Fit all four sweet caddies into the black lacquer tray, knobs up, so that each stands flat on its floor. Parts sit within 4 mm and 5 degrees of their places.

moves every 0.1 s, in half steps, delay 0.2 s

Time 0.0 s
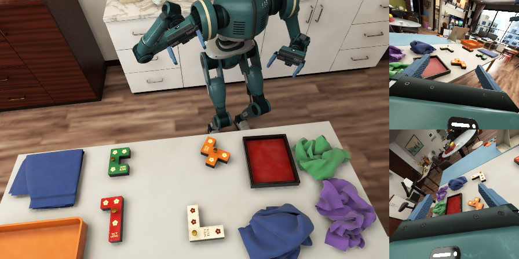C554 R488647441532528410409537480110e426691507 L583691464441506420420502559110e637737561

hold
R500494500 L500494500
R500480500e500480500 L500480500e499482498
R500464500e500464500 L500464500e500464500
R500454500e499454498 L500452500e499456498
R500452500e499452496 L500452500e501458496
R500456500e499456498 L500456500e501458498
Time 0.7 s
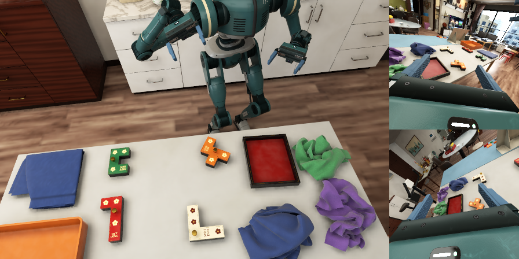C554 R488642441532528410409537480110e426686507 L583685464441506420420502559110e637733560

R500468500e501468504 L500468500e500460508
R500484500e502484506 Le499474511
L500498500
hold
hold
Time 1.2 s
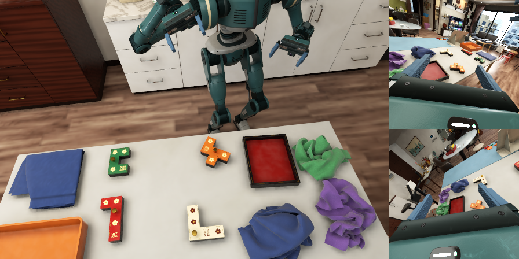C554 R488633441532529410409537480110e426677507 L583677464441507420420502559110e637723561

hold
hold
B505498498
B513493493
B524487487
B533482482
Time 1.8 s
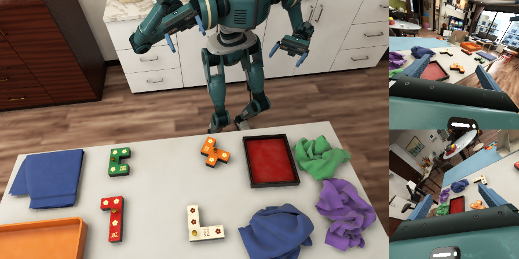C554 R488633441532528409409537480110e426677507 L582676463441506420420502560110e637723560

B542477478
B548473475
B553471472
B556469470
B557468469
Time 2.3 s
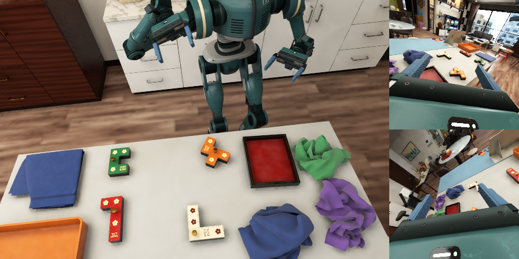C554 R474633422524528407408537487110e417676490 L570677436434506425425502566110e632723523

B556468469
B554469470
B551472472
B545475476
B537479480
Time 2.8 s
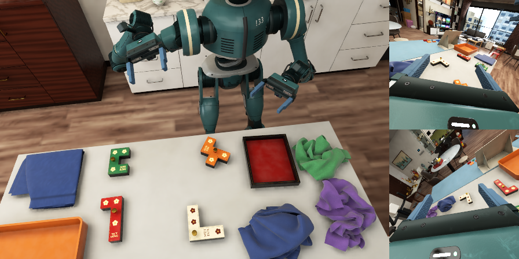C554 R452633397513529405407537498110e403676471 L549677400426506433433502574110e621723480

B529484484
B520490489
B510495495
hold
hold
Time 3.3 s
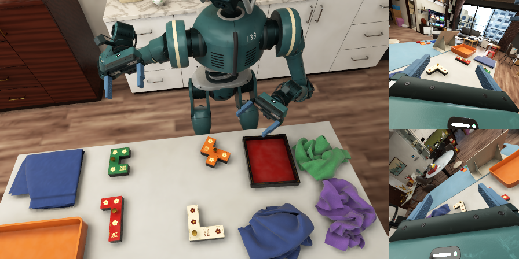C554 R439634384507529404407537504110e396676463 L536677381422507438438502578110e614723460

hold
hold
hold
hold
E504501
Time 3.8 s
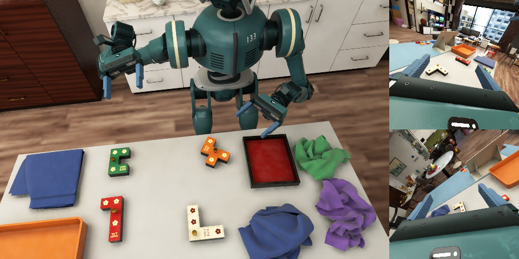C554 R439633384507529404407537504110e396676463 L536677381422506438438502578110e614723461

E524505
E556510
E588516
E607520
E608520
E588517
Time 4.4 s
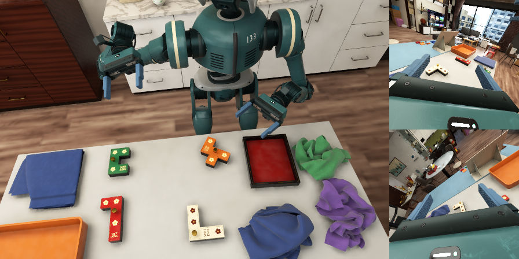C554 R439633384507529404407537504110e396676463 L536677381422506438438502578110e614723461

E554510
hold
hold
hold
hold
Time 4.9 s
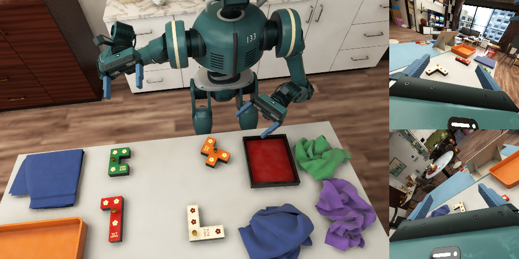C554 R439633384507529404407537504110e396676463 L536677381422506438438502578110e614723461

hold
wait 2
Re503508488
Re506514474
Re507516470
Re506516472
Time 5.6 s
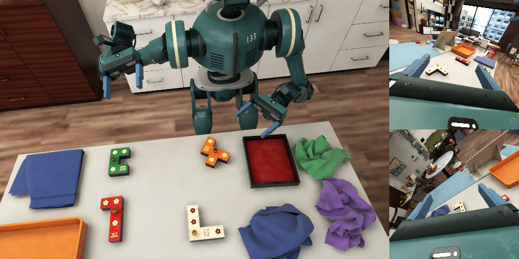C554 R439633384507528404407537504110e397678461 L536677381422506438438502578110e614723461

Re509516469
Re511516465
Re511516467
Re513516463
R502502498500500500460e515516463 L502500500
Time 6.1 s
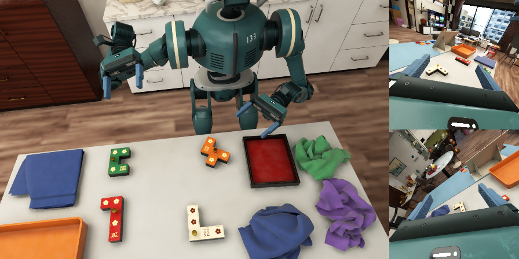C554 R439633384507528404407537504110e399681454 L536677381422507438438502578110e614723461

R507510493504498500460e510512477 L512500501
R512522483506494503460e506508495 L526500502
R519542468512490503460 L548500498
R526564450516488505460 L565500494
R530580434519486508465 L573500488
